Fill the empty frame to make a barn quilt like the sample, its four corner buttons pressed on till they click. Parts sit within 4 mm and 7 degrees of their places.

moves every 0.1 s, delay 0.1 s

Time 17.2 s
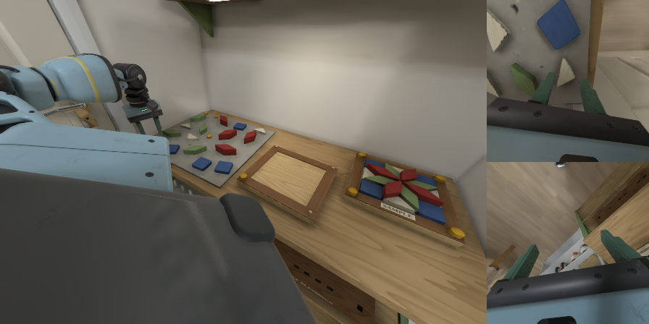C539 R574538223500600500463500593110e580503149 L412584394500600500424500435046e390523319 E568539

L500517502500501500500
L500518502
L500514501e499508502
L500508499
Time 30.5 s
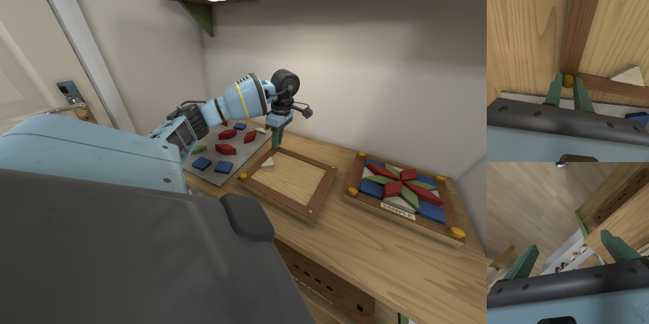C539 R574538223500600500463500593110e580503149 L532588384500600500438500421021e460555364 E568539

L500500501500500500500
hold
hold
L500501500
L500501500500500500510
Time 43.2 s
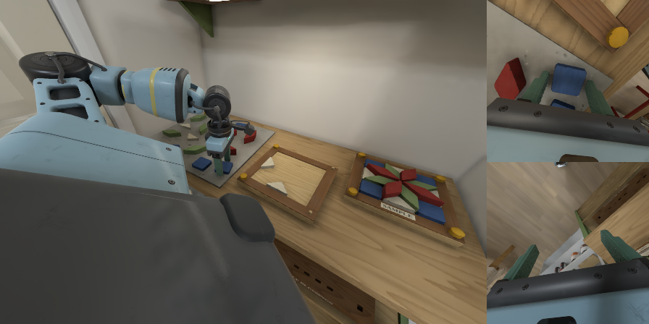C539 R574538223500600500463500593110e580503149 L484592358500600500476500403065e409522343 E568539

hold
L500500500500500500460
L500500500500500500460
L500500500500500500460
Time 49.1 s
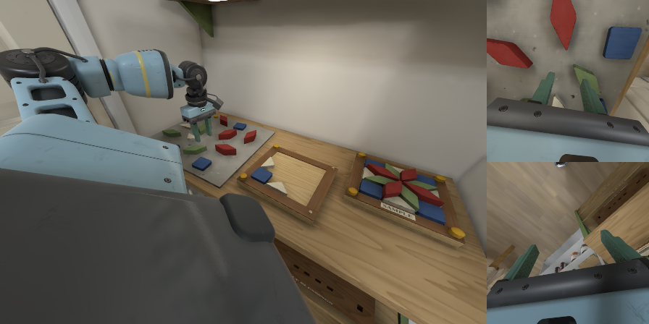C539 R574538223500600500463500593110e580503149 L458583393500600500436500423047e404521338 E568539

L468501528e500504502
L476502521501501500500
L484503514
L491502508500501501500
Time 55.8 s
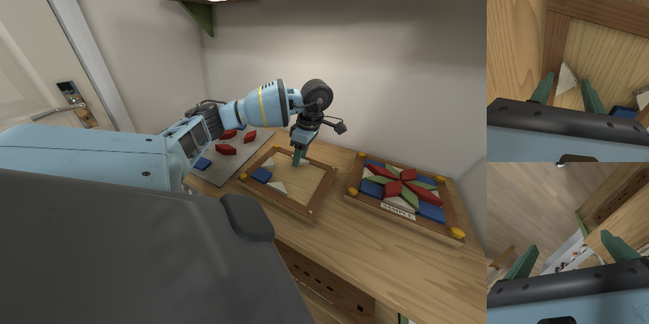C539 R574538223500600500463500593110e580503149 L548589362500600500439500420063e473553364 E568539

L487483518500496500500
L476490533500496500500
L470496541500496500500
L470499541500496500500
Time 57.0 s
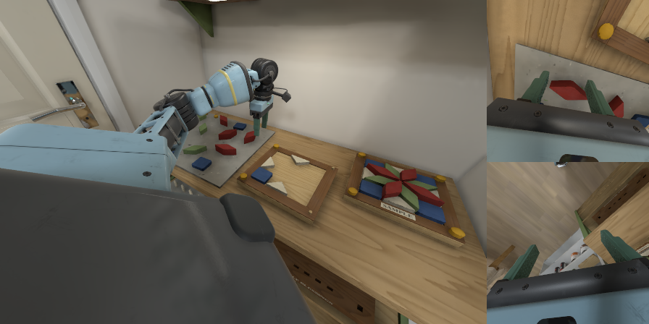C539 R574538223500600500463500593110e580503149 L515583407500600500454500411065e453547364 E568539

L471500541500496500500
L471500540500496500500
L475501535501497500500
L480502529501497500500
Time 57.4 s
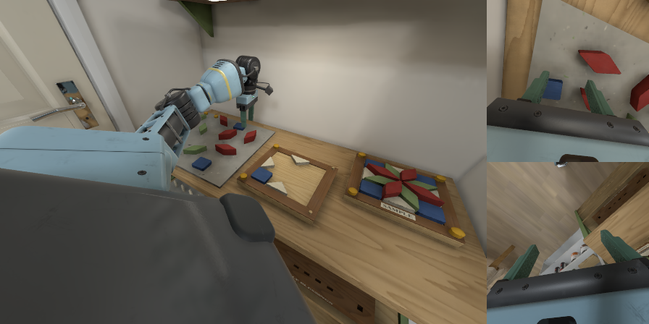C539 R574538223500600500463500593110e580503149 L503583423500600499458499409065e456546365 E568539

L486503521501497501500
L492503514501497501500
L497502507
hold
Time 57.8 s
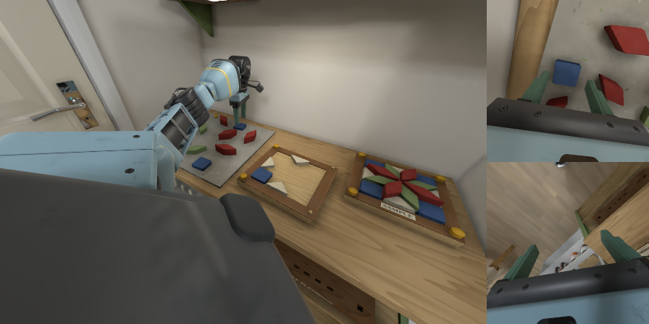C539 R574538223500600500463500593110e580503149 L496584432500600500463500407065e462545365 E568539

hold
hold
L500509499
L500518499500499500500
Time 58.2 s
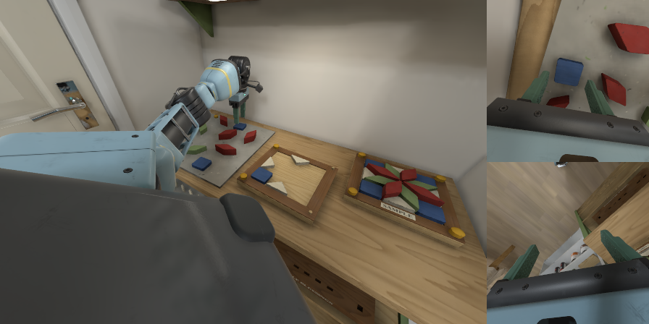C539 R574538223500600500463500593110e580503149 L496584433500600500463500407065e462545365 E568539

L500519500
L500514500
L500508500
L501504500
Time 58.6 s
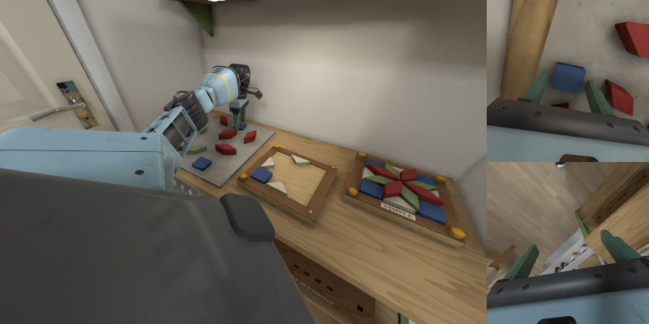C539 R574538223500600500463500593110e580503149 L496592432500600500464500407065e460548365 E568539

hold
L500501500
L500500500500500500460
L500500500500500500460
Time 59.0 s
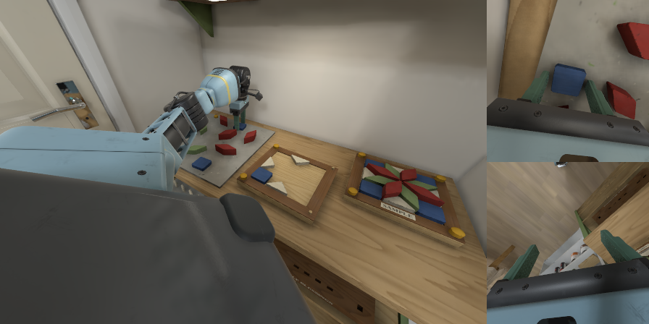C539 R574538223500600500463500593110e580503149 L496592432500600500464500407065e460548365 E568539

L500500500500500500460
L500500500500500500490
L500500500500500500490
L500500500500500500490
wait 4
L500489500
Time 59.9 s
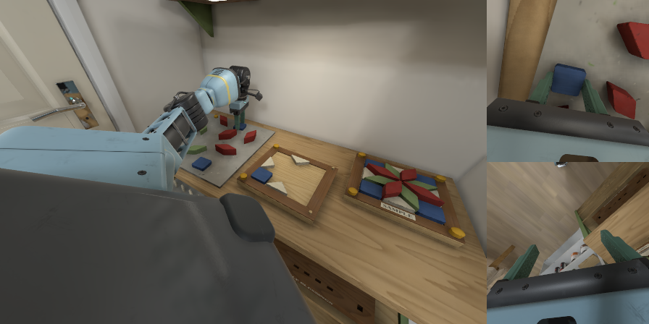C539 R574538223500600500463500593110e580503149 L496592432500600500464500407051e460548365 E568539

L501478498
L508474486500502500500
L515477473500504500500e480495499
L521486463500505500500
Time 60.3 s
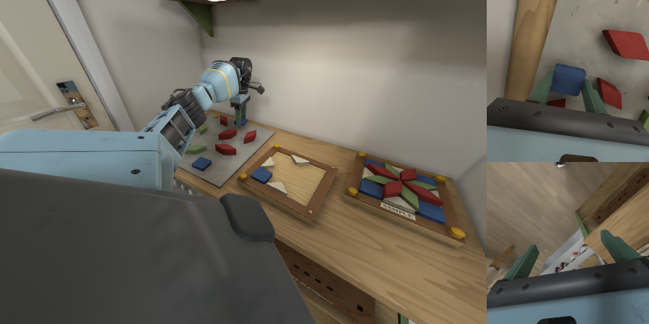C539 R574538223500600500463500593110e580503149 L500583427500600501461501408051e456545365 E568539

L525495457499505500500
L527500455499505500500
L527501454499505500500
L526501454499505500500
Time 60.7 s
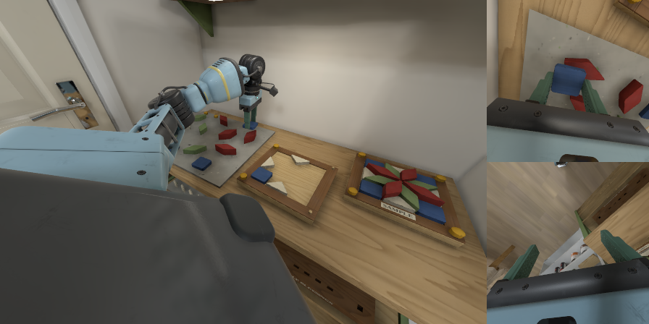C539 R574538223500600500463500593110e580503149 L509581411499600501455501411051e451545364 E568539

L526501455499505499500
L527500455499505499500
L527500455499505500500
L527501455499505500500
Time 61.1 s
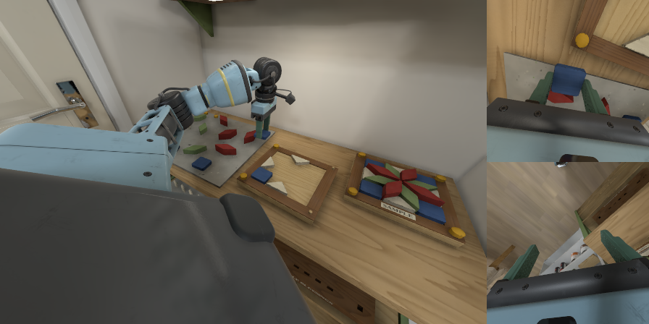C539 R574538223500600500463500593110e580503149 L522581389500600501448501415051e451547364 E568539

L526501456499505500500
L522502462499505500500e514503501
L518503470500505500500e514500501
L513504479500504500500
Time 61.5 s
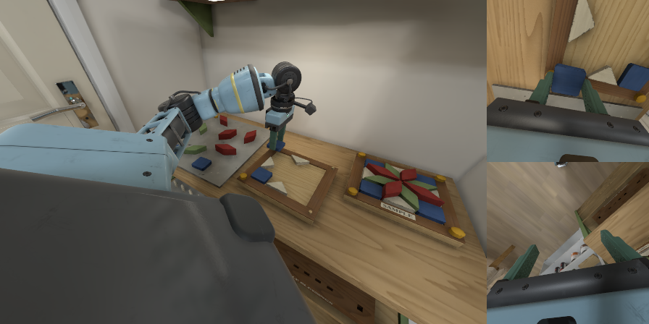C539 R574538223500600500463500593110e580503149 L531582373500600501442500419051e457548365 E568539

L508504486499503500500
L504502493
L501501498
hold
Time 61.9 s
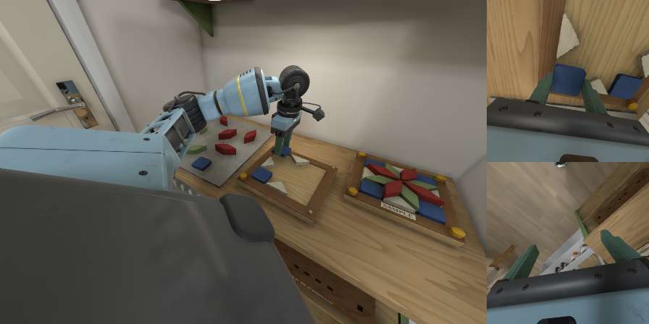C539 R574538223500600500463500593110e580503149 L534583369500600500439500420051e459549365 E568539

hold
L500508501
L500515501
L500515500
L500509500
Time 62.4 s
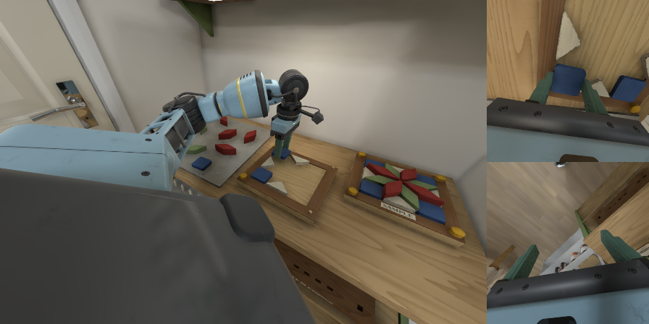C539 R574538223500600500463500593110e580503149 L534587369500600500439499420051e458550365 E568539

L500505501
L500504503
hold
hold
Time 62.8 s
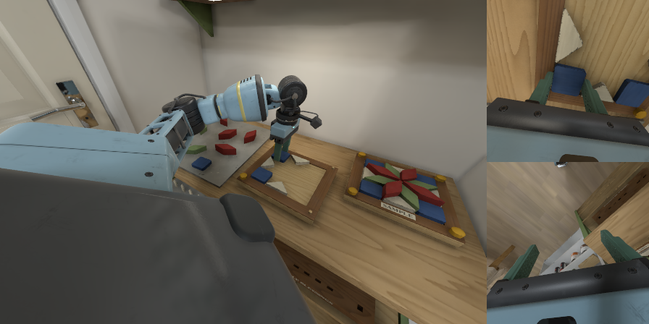C539 R574538223500600500463500593110e580503149 L534589370500600500439500420051e458550365 E568539

hold
L500501501500500500510
hold
hold
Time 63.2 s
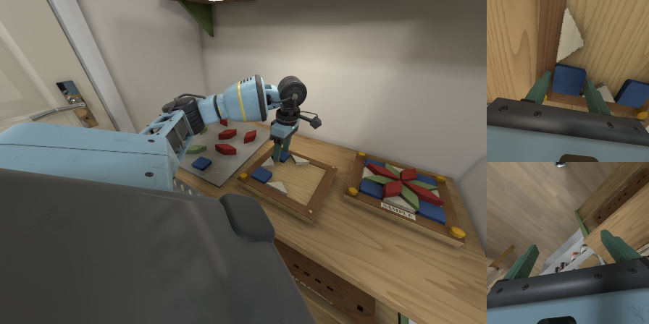C539 R574538223500600500463500593110e580503149 L534590370500600500440500420061e458550365 E568539

hold
L499493500500502500500
L497483502501505500500
L486480509501507500500
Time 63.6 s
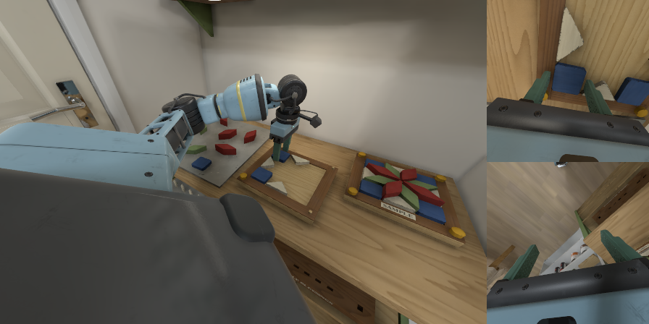C539 R574538223500600500463500593110e580503149 L533586370500600500437500422061e458549365 E568539

L469487521500508500500
L457494529500509500489
L453499532500509500500
L454500532500508500500
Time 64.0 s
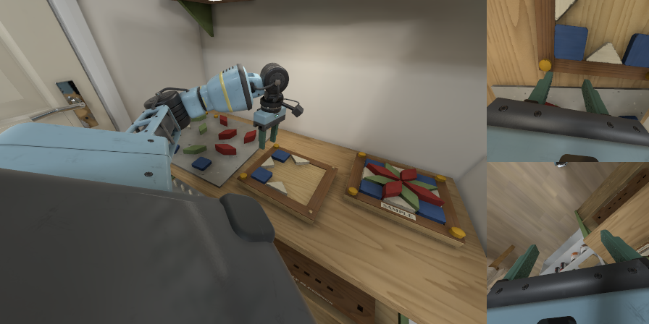C539 R574538223500600500463500593110e580503149 L517583381500600500427500431050e444545363 E568539

L454500532500508500500
L454500531500509500500
L453500531500509500500
L453500532501508501500
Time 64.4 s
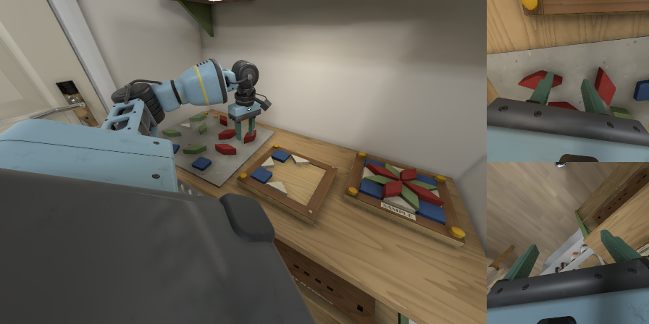C539 R574538223500600500463500593110e580503149 L497583395501600500419500441050e429538358 E568539

L454500532501508501500
L454500532500508500500e483495491
L454500532500508500500e487498493
L454500532500509500500
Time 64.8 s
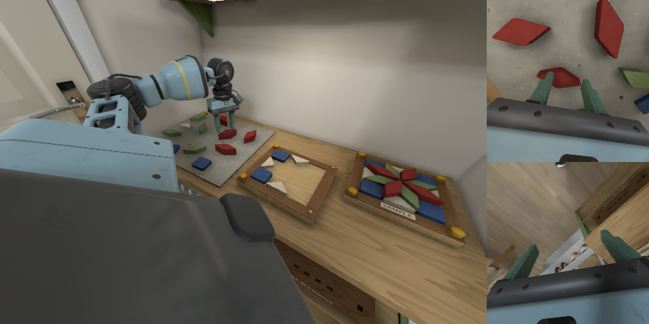C539 R574538223500600500463500593110e580503149 L477583409501600500413500451050e422536354 E568539

L454500532501509501500
L457500530501509501500
L464501525501509500500
L473502519500508500500
